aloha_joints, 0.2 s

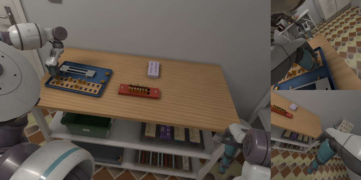R joints 15 65 64 123 81 -100 10, 469 -596 237, 0 0 -100, 100 0 0, 119, tips 21 -13 152, 30 130 154, 6 130 155. L joints 131 58 -104 87 121 -107 -131, 665 403 44, 0 -1 -100, 95 32 0, 2, tips 21 -42 154, 24 -75 155, 9 -54 93. Torso joints 301. Base. Camera 20 -418 831, 67 27 -69, 43 -90 6
[2.288, 1.009, -1.808, 1.515, 2.117, -1.860, -2.291, 0.02, 0.021, -0.042, 0.154, 0.024, -0.075, 0.155, 0.009, -0.054, 0.093, 0.260, 1.134, 1.110, 2.144, 1.411, -1.750, 0.177, 1.00, 0.021, -0.013, 0.152, 0.030, 0.130, 0.154, 0.006, 0.130, 0.155, 0.301, 0.000, 0.000, 0.000]

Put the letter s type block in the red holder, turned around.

[2.287, 1.009, -1.808, 1.514, 2.117, -1.860, -2.292, 0.00, 0.022, -0.051, 0.151, 0.025, -0.066, 0.153, 0.009, -0.054, 0.091, 0.260, 1.134, 1.110, 2.144, 1.411, -1.750, 0.177, 1.00, 0.021, -0.013, 0.152, 0.030, 0.130, 0.154, 0.006, 0.130, 0.155, 0.301, 0.000, 0.000, 0.000]
